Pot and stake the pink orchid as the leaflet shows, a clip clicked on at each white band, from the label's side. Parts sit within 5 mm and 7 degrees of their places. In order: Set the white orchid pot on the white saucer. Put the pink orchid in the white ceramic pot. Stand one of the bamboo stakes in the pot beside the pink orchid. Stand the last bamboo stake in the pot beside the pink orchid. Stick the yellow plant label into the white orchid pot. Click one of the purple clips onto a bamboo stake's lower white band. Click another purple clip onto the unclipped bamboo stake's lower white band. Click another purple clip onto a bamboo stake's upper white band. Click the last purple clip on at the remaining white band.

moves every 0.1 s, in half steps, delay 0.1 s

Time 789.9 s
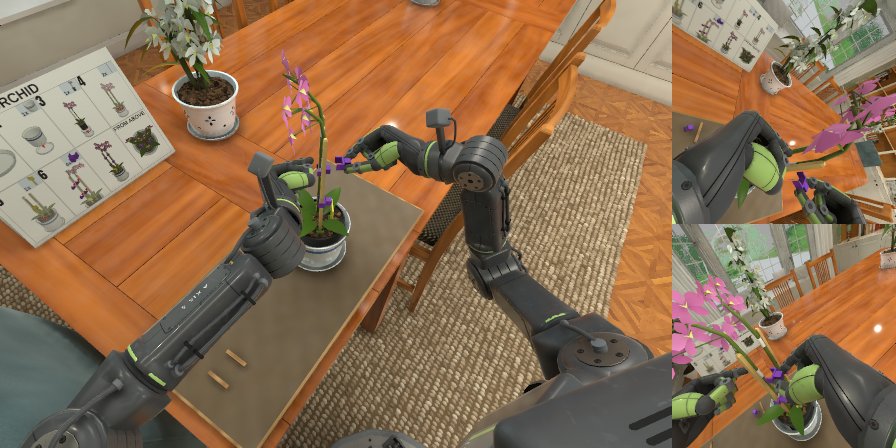C552 R514620377418557491489500599000t516537624i516559625m507545562r490543556l478542551e590663348 L495617373560517578578466447000t521456580i518452625m506456574r490460566l478462560e443619262

hold
R497500496t500509497i501489496 L502502498
R491502494504500499500 L508500499
R484500489508502499500 L512500500e508500511
R482500489508502499500 L512500500e510510512
R482500491 L510502500e510510512
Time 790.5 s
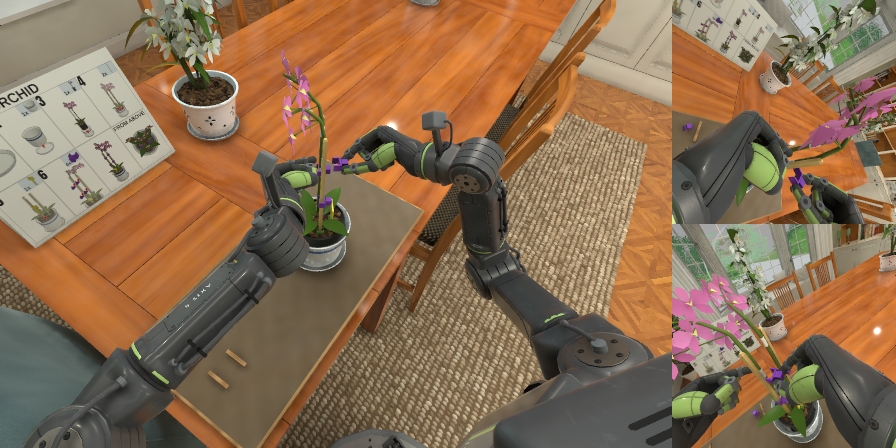C552 R512620376418557493490498599000t515536624i516558625m507545562r490543556l478542551e588663348 L497616373561517578578466447000t521456580i518452625m506456574r490460566l478462560e444620263

R483500493502500500500
R485504495
R487502496
R489500496 L501500496
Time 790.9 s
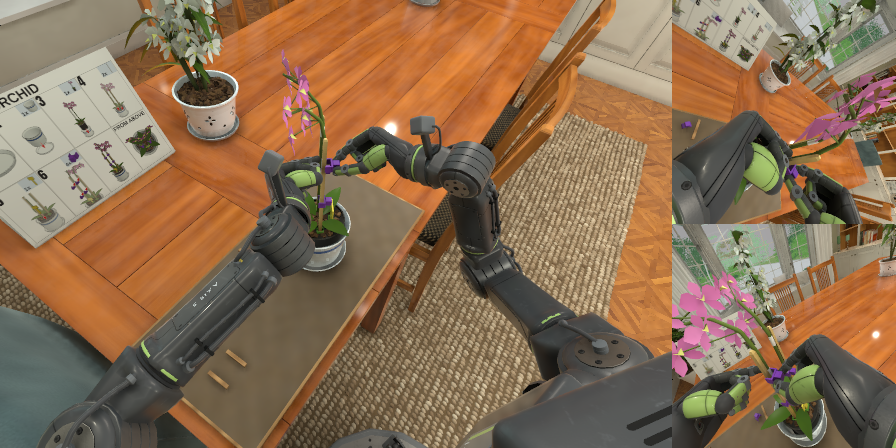C552 R508620375419558494490496599000t516536624i516558625m507545562r490543556l478542551e586663348 L498617374561517578578466447000t521456580i518452625m506456574r490460566l478462560e445622264

R491500495 L508500497
R493502497 L514500498e508504509
R493502497 L518502497e513510514
R491502495t501512496i502487495 L522502496e515510516
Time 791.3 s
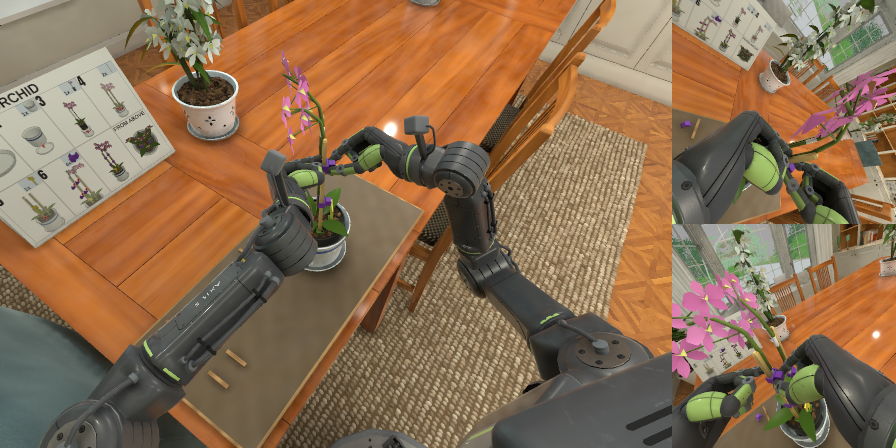C552 R507620375419558495490496599000t515536624i516558625m507545562r490543556l478542551e585662348 L499616374560517578578466447000t521456580i517451625m506456574r490460566l478462560e446623265

R489500494t502515495i503485494 L524504496i500503499
Rt502517494i503482493 L526504497
Rt503520493i504480492 Li500506498
Rt503522491i504478490 Li500507498
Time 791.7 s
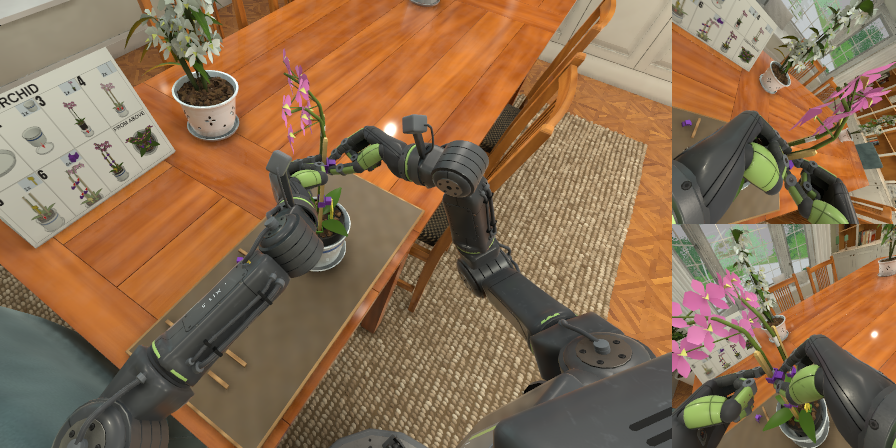C552 R506620375419558495491496600000t515537624i516558625m507545562r490543556l478542551e585662348 L500616373559517579579466449000t521456580i517446626m506456574r490460566l478462560e447625266

R492500491t503522491i504477490 L510508500
R494500491t502523490 L498510500i501511496
R497500492 L490508500i501509497
R499502496 L485502497i501508497
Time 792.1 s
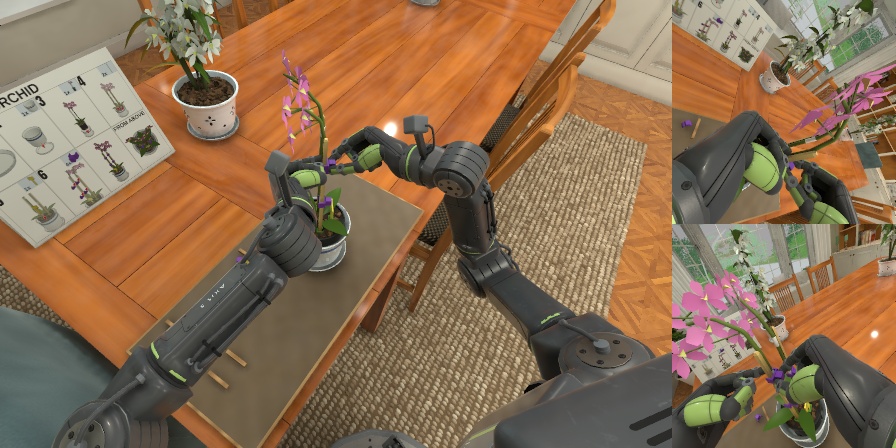C552 R506620375419558495491496599000t515538624i516558625m507545562r490543556l478542551e585662348 L499616374560517578578466448000t521456580i517451625m506456574r490460566l478462560e447626265

L481500495i501508497
R502502498t502516494i503483494 L479502494i500501500
Rt502509497i502490497 L483502495i499496502
L487500496
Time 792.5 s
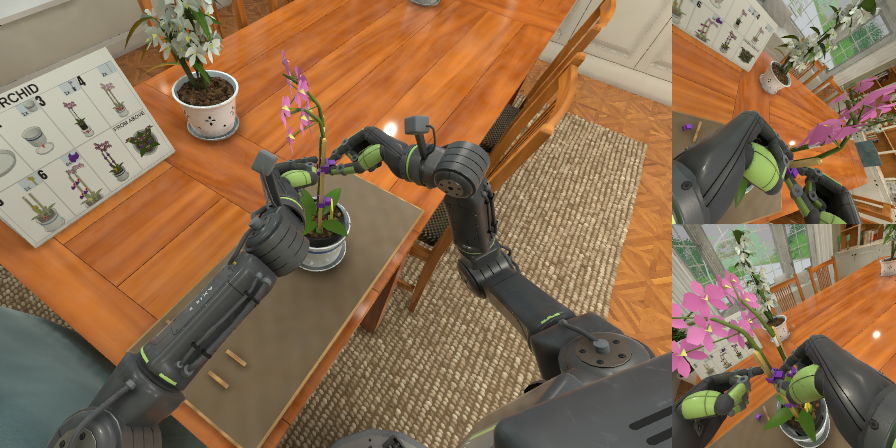C552 R507620375419558494490496599000t515538624i516559625m507545562r490543556l478542551e585662348 L496617373560517578578466447000t521456580i518457623m506456574r490460566l478462560e445626263

Rt501509497
Li500498501
L499502496
hold
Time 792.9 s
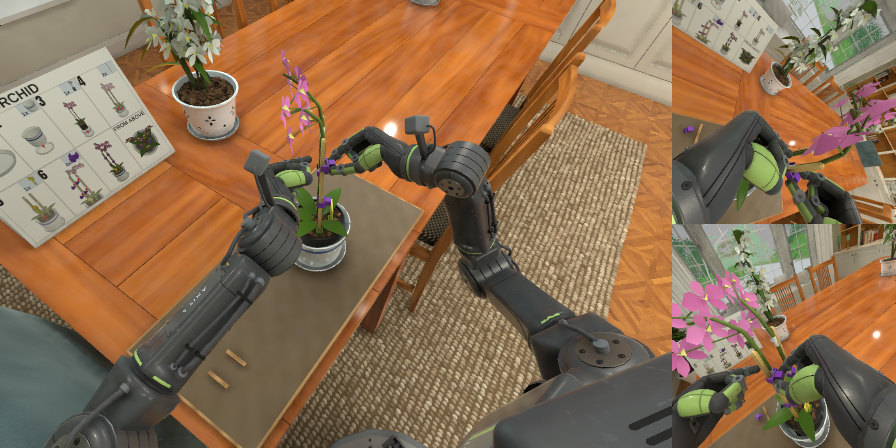C552 R507620375419558494490496599000t515537624i516559625m507545562r490543556l478542551e585662348 L494616373561517578578466447000t521456580i517454624m506456574r490460566l478462560e445626263

hold
hold
R499502494498508500500 L506500499
R499502492498514498500 L514498500
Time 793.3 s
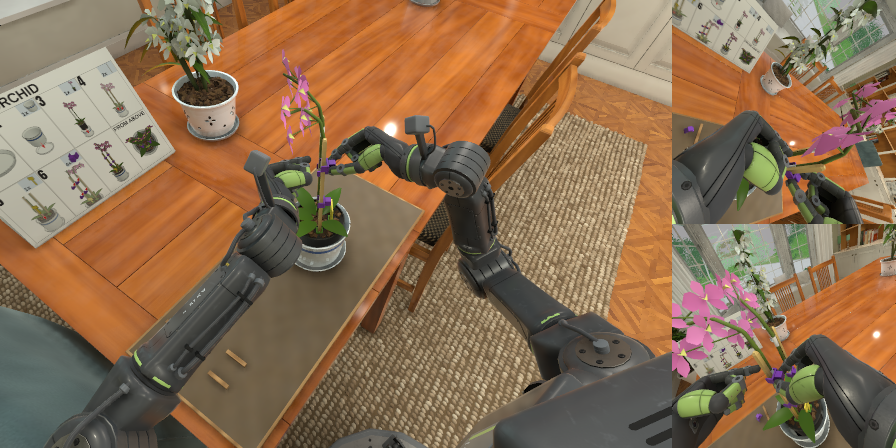C552 R507620375419558494490496599000t515537624i516559625m507545562r490543556l478542551e585662348 L494616373561517578578466447000t521456580i518452625m506456574r490460566l478462560e445626262

R499500492498510498500 L516496499
L516496499
R495502497 L516498499e508482513
R493502497 L518500499e506484509
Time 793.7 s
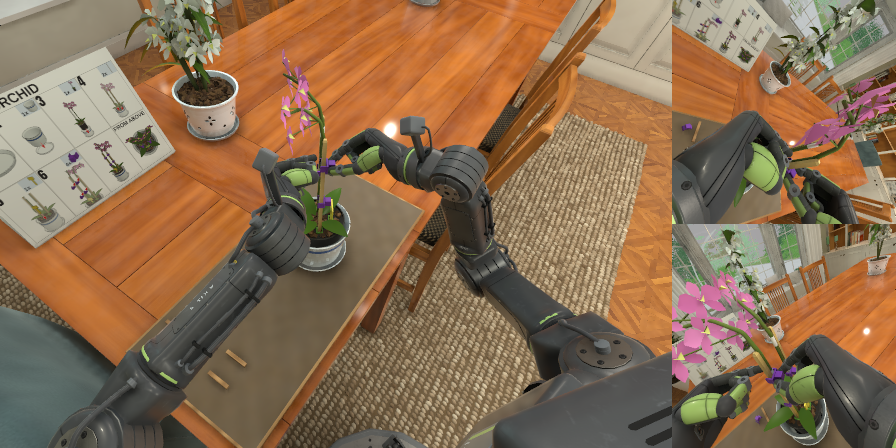C552 R506620375419559499497498600000t515537624i516559625m507545562r490543556l478542551e583662348 L497616374561517578578466447000t521456580i518452625m506456574r490460566l478462560e446626264

R493502495 L520502497
R491502494t500510496i501487495 L523502494
R489500494t501513495i502485494 L525504494i500502499
R487502494t502515494i503482493 L528506497
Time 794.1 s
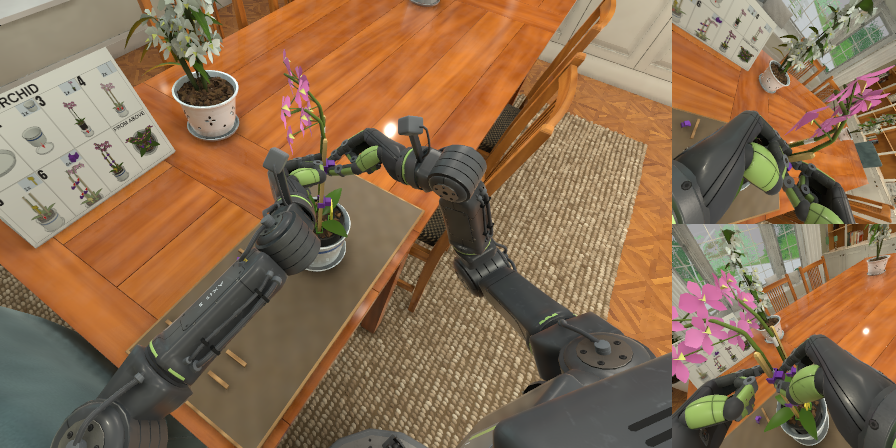C552 R506620375419559499497498600000t514538624i516559625m507545562r490543556l478542551e583661348 L499615374560517578578466448000t521456580i517449626m506456574r490460566l478462560e447625266

Rt503518494i504480492 Li500506498
Rt503520493i504478491 L522508498i501510497
R493502493t504522491i505476489 L506508501i501510497
R495500495t504522490i503476489 L492508501
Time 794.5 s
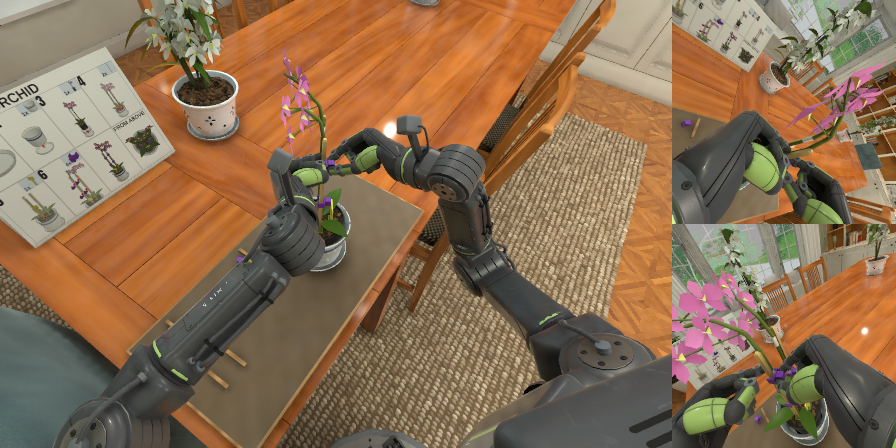C552 R506620375419559500498498600000t514538623i517559625m507545562r490543556l478542551e582661348 L500615373559517579579467449000t521456580i516445626m506456574r490460566l478462560e447625266

R497502496 L484506501i501508497
R501502496 L481504497i500506498
R505502495 L479502494i500503499
Rt502515495i503483494 L479502494i499500500e490486490
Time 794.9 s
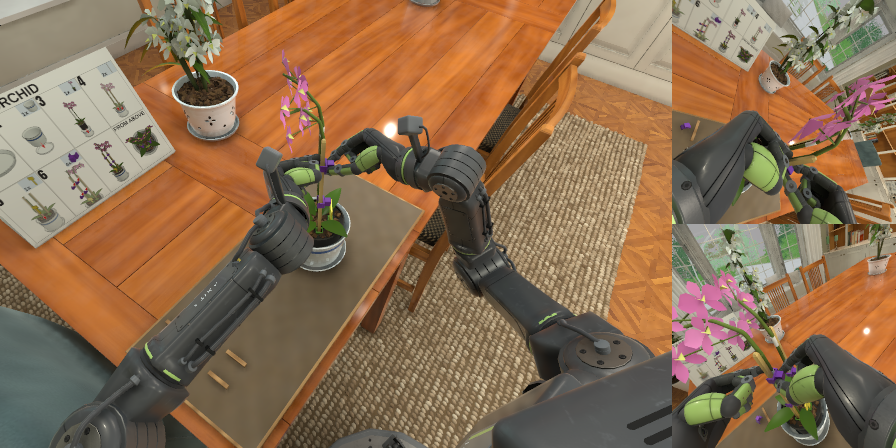C552 R506620375419559499497498600000t514538623i516559625m507545562r490543556l478542551e583662348 L497616374560517578578466447000t521456580i518456623m506456574r490460566l478462560e446626264

R502502498t501508498i502490497 L483500495i500498501e493484493
Rt501509497 L487500496i500498501e495484497
Li500498501
Rt500511496i501488496
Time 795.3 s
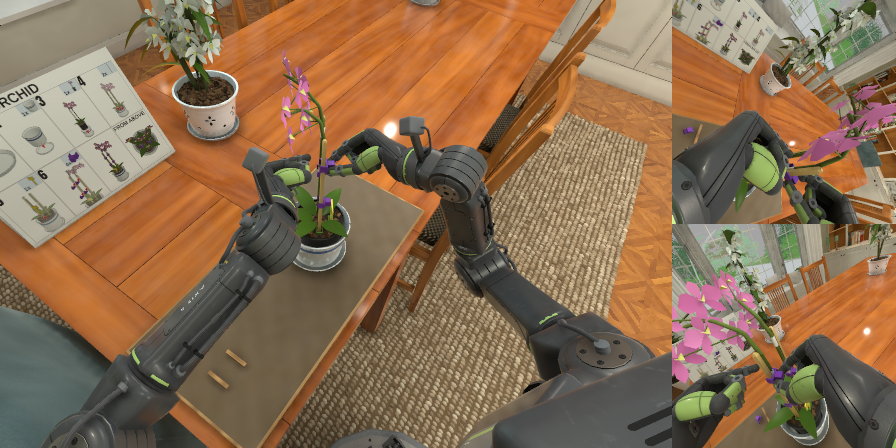C552 R506620375419558499497498600000t515537624i516559625m507545562r490543556l478542551e583662348 L493616374561517578578466447000t521456580i518454624m506456574r490460566l478462560e444625262

Rt500510497i501489497
hold
Rt500512496i502487495 L500502498
Rt501515495i503484494
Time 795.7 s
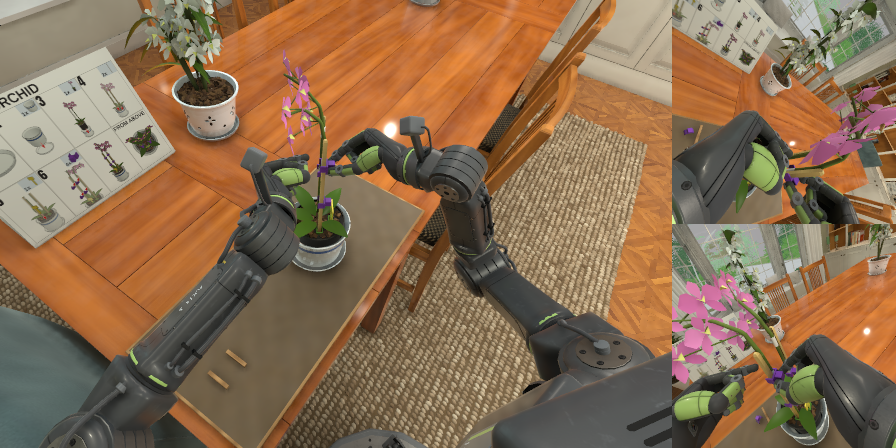C552 R506620375419558499497498600000t514537624i516559625m507545562r490543556l478542551e583662348 L493616374560517578578466447000t521456580i518453624m506456574r490460566l478462560e444625262

Rt501518493i503482492
Rt501520492i503480492
Rt501516494i503484494
Rt500505498i501495498
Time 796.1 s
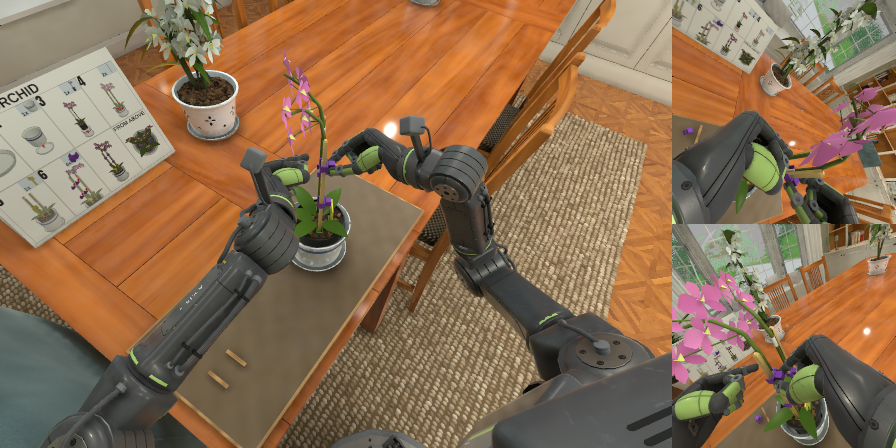C552 R506620375419558499497498600000t514537624i516558625m507545562r490543556l478542551e583662348 L493616374560517578578466447000t521456580i518453624m506456574r490460566l478462560e444625262

Rt500499500i500501500
Rt500497500i500503500
Rt500495500i500505500
Rt500491500i499508500m500499505r500498503l501498502
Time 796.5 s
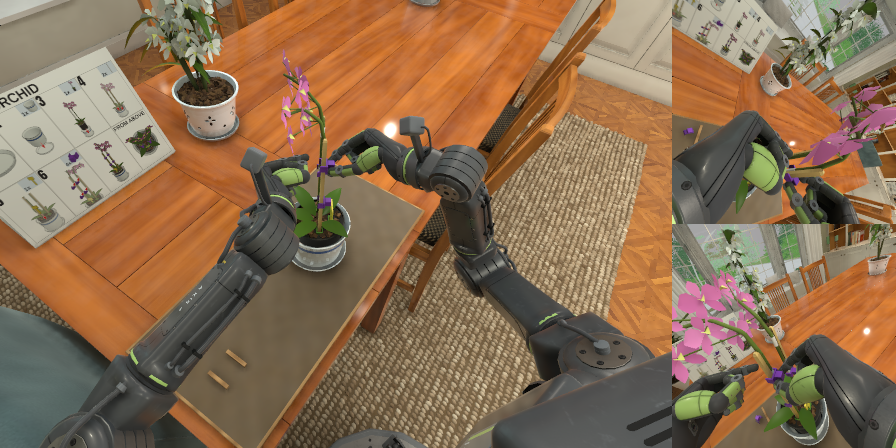C552 R506620375419559499497498600002t514536624i516561625m507545562r490543556l478542551e583662348 L493616374560517578578466447000t521456580i518453624m506456574r490460566l478462560e444625262

Ri499506500m500499504r500499503l500499503
Rt501495500i500502500m500499509r500498506l501498506
R502500498i500499500r500499503l500499503
R508494497i500499500r500500502l501498503
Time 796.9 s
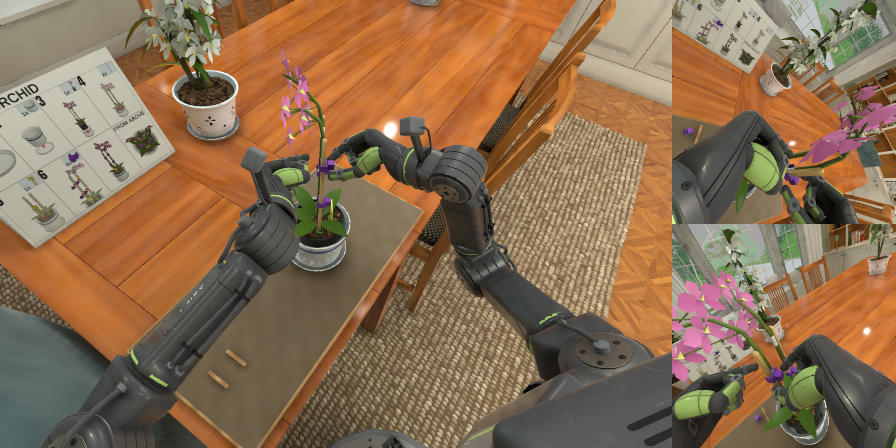C552 R506620375419559499497498600013t514527624i515568625m507543567r490542560l478540554e583662348 L493616374561517578578466447000t521456580i518453624m506456574r490460566l478462560e444625262

R518488497m499500502r500500502l501499503
R528480497m499500502
R534478498m500500502r500500502
R528482499r500500502
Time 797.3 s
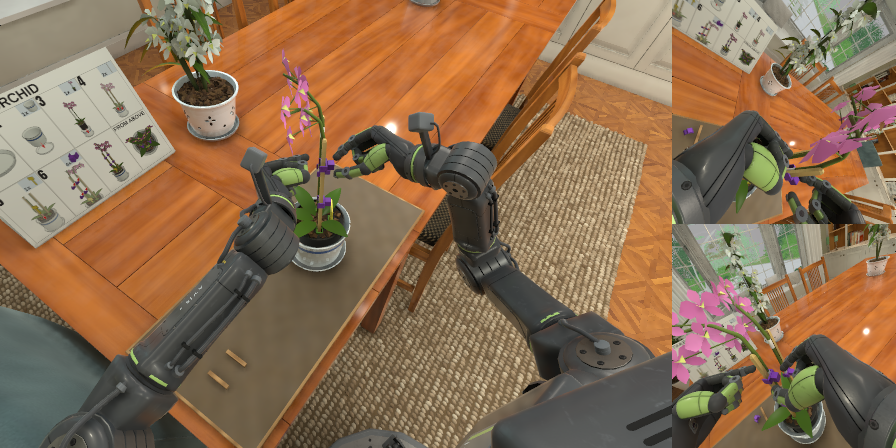C552 R510617374419558499497498600013t515527624i515567625m506543572r490541563l479539558e584660349 L493616374561517578578466447000t521456580i518453624m506456574r490460566l478462560e444625262

R520488498
R510494498l500500501
Rr500499501
hold
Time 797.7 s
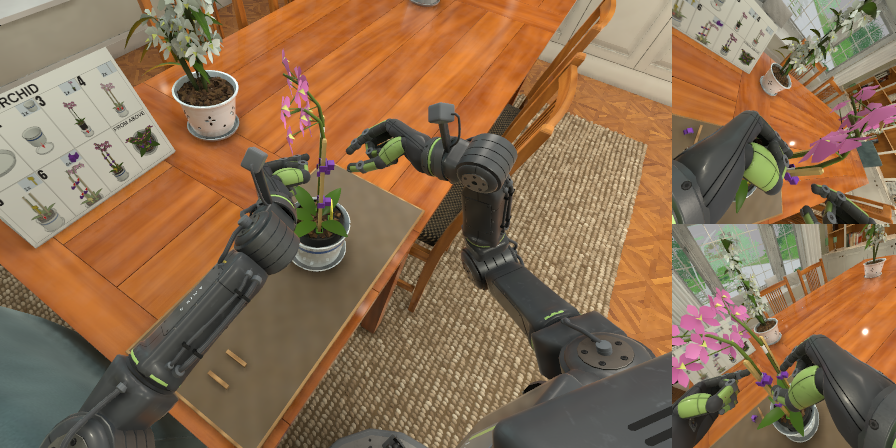C552 R514614375419558499497498600013t515527624i515567625m507543574r490541565l479539559e586659351 L493616374561517578578466447000t521456580i518453624m506456574r490460566l478462560e444625262

hold
hold
R498520486502500498500 L483492497499502504500
R493542473505500491500 L463482498497504509500
R489566459506500487500 L439468499494506511500
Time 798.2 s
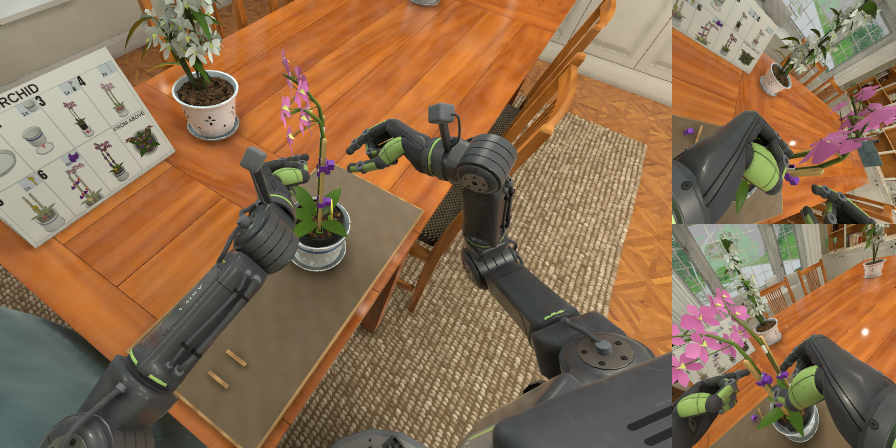C552 R514615374419559499497497600013t515527624i515567625m507543574r490540566l479539560e586659350 L492615374561518577578467447000t521456580i518453624m506456574r490460566l478462560e444624262

R487582449507500483500 L423460499491508516500
R482594444507500481500 L412452497489508520500
R478594443507500481500 L410452496490506522500
R472592442505498481500e497520482 L411454493492502524500e498442490
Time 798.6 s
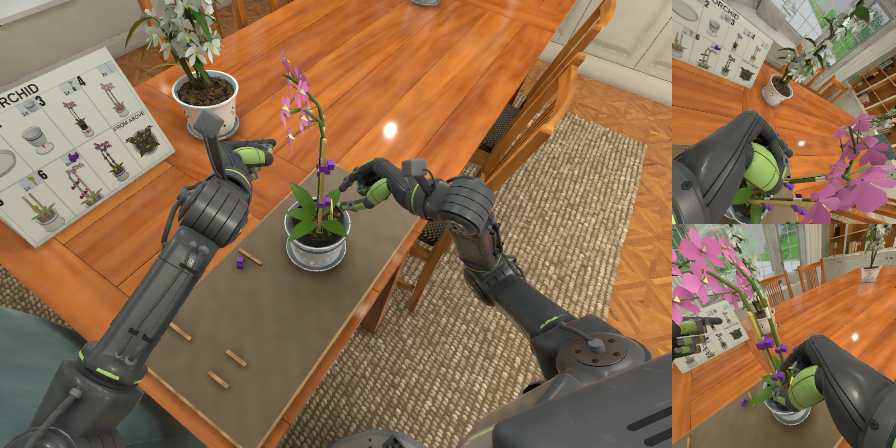C552 R511635363428570502496493600013t515527624i515567625m507543574r490540566l479539560e590669343 L474606374562532572579473445000t521456580i518453624m506456574r490460566l478462560e440612257

R467590441503496481500 L415456491492498526500e503442493
R461586442501496482500 L432464484495486529500
R455584441501494482500 L457474477495476531500
R446578445499494482500 L497478484497470529500
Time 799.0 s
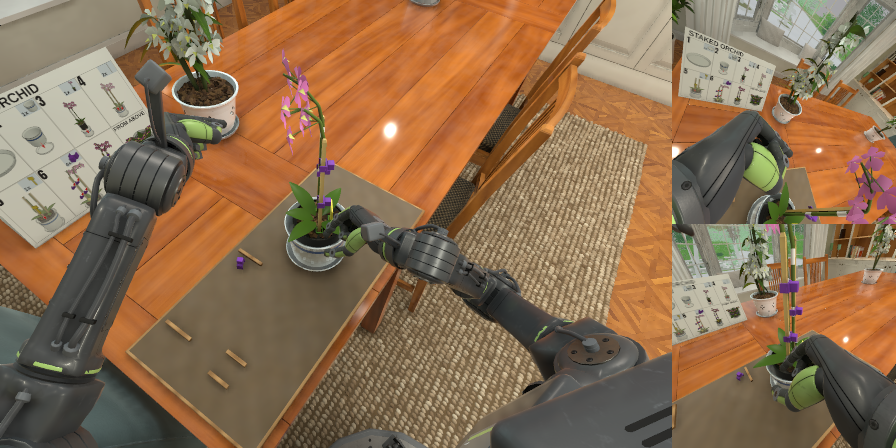C552 R505652352437578502493491599013t515527624i515567625m507543574r490540566l479539560e589674339 L458599373553545572584484448000t521456580i518453624m506456574r490460566l478462560e440605255

R434572447497492482500 L526478495496470525500
R421562453495490483500 L528476509495482517500
R412550463493490483500e414488485 L511474514494494511500
R398536475491490481500e407462502 L501486508495500505500
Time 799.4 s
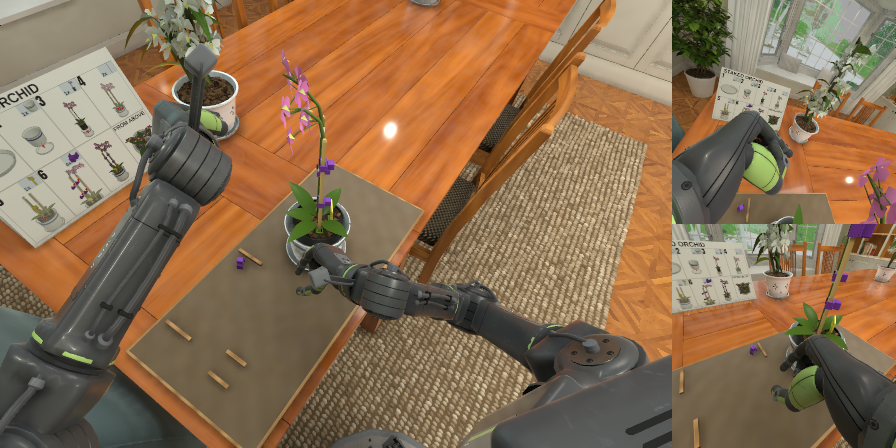C552 R492668341448586497486495599013t515527624i515567625m507543574r490540566l479539560e578677334 L459593372530554578594499465000t521456580i518453624m506456574r490460566l478462560e444597257

R391522491490492479500e403432525 L500496500
R391512517490498477500e401404538
R400504542494504475500e403386537
R422502565499514472500e410390520
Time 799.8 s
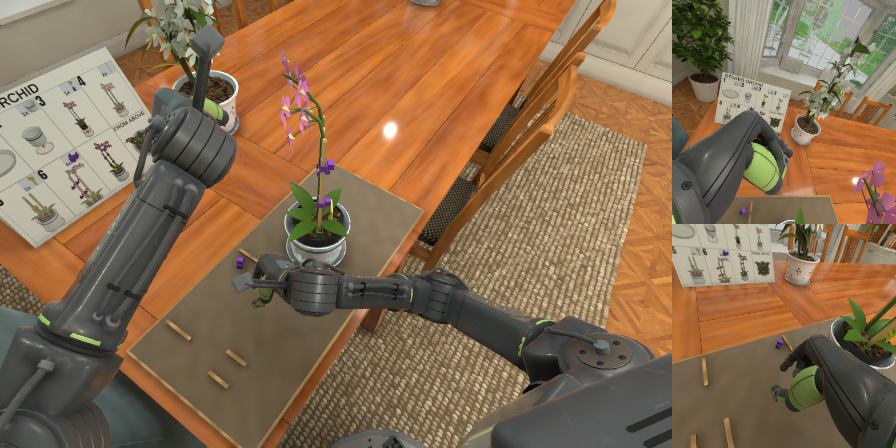C552 R470674340463592489482504598013t515527624i515567625m507543574r490540566l479539560e558666337 L459592373528557577594500465000t521456580i518453624m506456574r490460566l478462560e446594259

R441506579502522467500e414404495
R463514580504524467500e424418481
R479520575509526468500e431418476
R489522567509526472500e438418472
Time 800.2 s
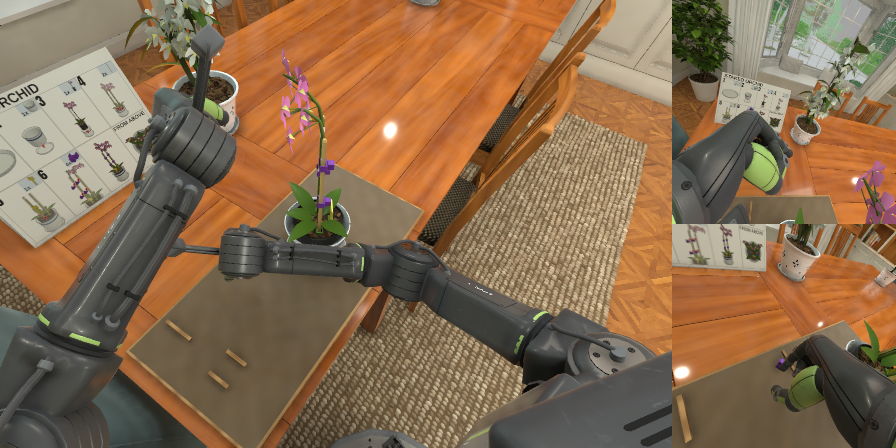C552 R457676356484598493496506600013t515527624i515567625m507543574r490540566l479539560e541646337 L459592373529557577594500465000t521456580i518453624m506456574r490460566l478462560e446594259

R497518551509520480500e452434472
R502512536506514487500e465454474
hold
R503502504502502500500
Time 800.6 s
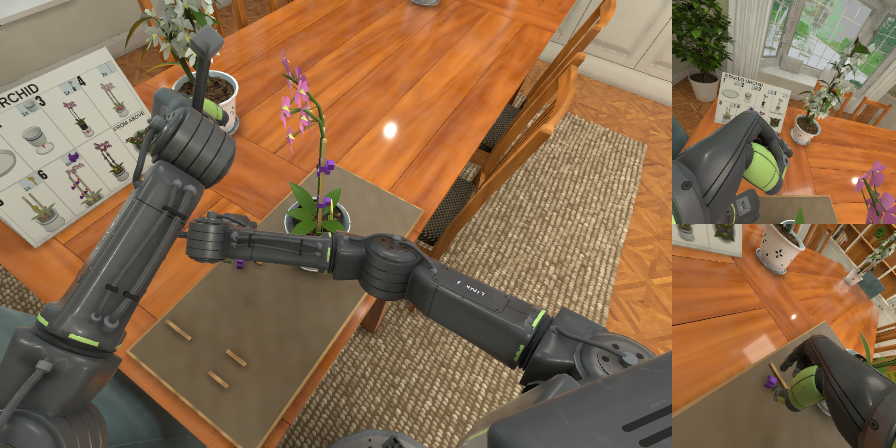C552 R457679368500600500512500599013t515527624i515567625m507543574r490540566l479539560e530634331 L459592373529557577594500465000t521456580i518453624m506456574r490460566l478462560e446594259

L504500499
hold
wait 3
R504502499 L504502499
R506500501 L506502499
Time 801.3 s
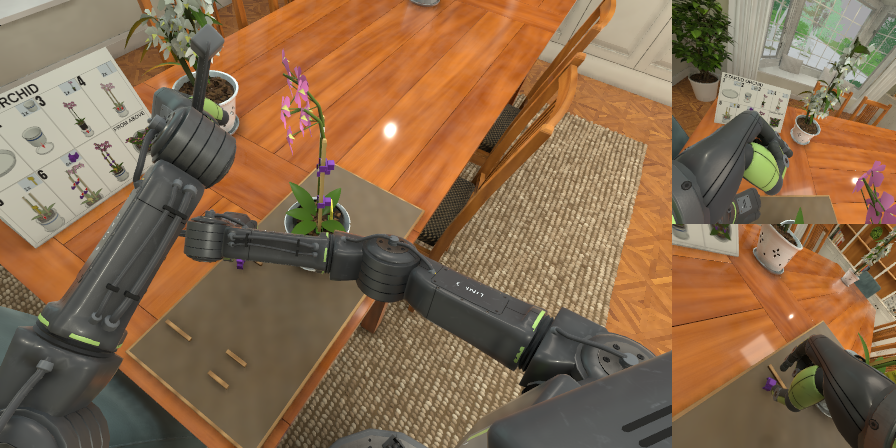C552 R457679369500600501513499599013t515527624i515567625m507543574r490540566l479539560e530634331 L459591373529557577594500465000t521456580i518453624m506456574r490460566l478462560e446594259

hold
L504502499
hold
hold
